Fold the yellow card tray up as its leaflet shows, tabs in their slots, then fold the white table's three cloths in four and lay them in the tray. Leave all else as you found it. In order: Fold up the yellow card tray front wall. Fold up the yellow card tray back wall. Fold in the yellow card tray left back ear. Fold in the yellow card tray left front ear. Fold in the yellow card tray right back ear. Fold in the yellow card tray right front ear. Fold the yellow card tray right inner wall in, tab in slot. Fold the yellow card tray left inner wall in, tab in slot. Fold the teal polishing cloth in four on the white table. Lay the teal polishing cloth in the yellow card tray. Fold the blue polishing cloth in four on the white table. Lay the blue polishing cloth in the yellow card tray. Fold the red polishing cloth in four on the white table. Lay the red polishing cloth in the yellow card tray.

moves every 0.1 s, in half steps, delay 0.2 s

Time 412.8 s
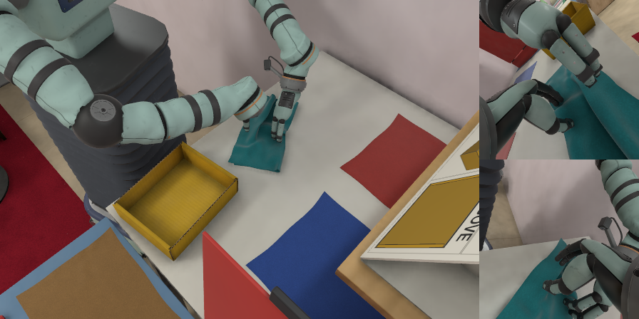C555 R506687412500600500527500596041t513512604i518566605m504567605e439623354 L525695410499600499528501596039t513485604i518434605m504434605e500635495

Lt500498500
Lt501485498i500508499m500504499
Lt502471494i499517497m500509498
Lt504462486i499524494m500513496
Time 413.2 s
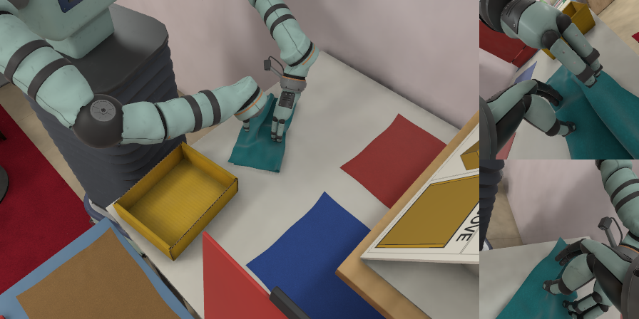C555 R506687412500600500527500596041t513512604i518566605m504567605e439623354 L525695410499600499528501596043t513488604i518431605m504434605e500635495

Lt503470488i499521494m500513497
Lt501488496i500510498
Lt501495499i500508498m500504500
Lt500505503i501502500m500499501
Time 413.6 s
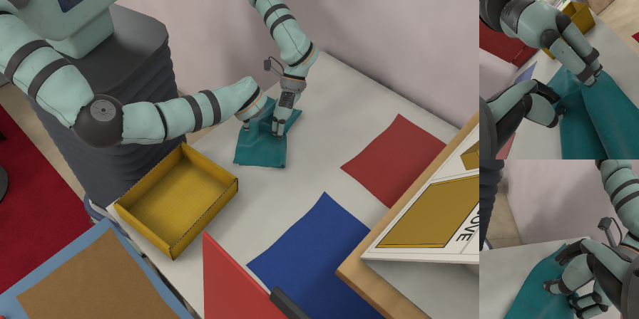C555 R506687412500600500527500596041t513512604i518566605m504567605e439623354 L525695410499600499528501596000t514459598i517447603m504446602e500635495

Lt498518505i501495501m500494502
L497498499t498522506i501492502m500493502
Lt499518504
Lm500497501
Lt500506500i500497500
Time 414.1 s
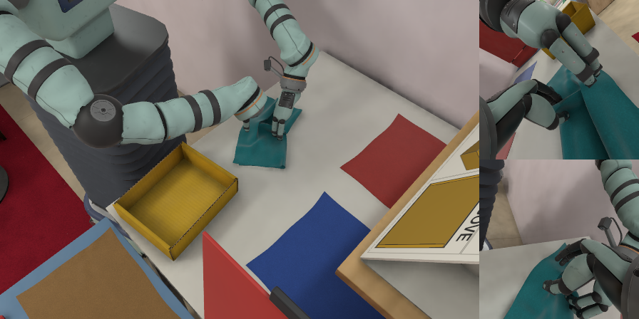C555 R506687412500600500527500596041t513512604i518566605m504567605e439623354 L525695410499600499528501596018t513473603i518443605m504442604e500635495

Lt500504500i500499500
hold
Lt500503500i500501500
Lt500496499i500503499m500502499
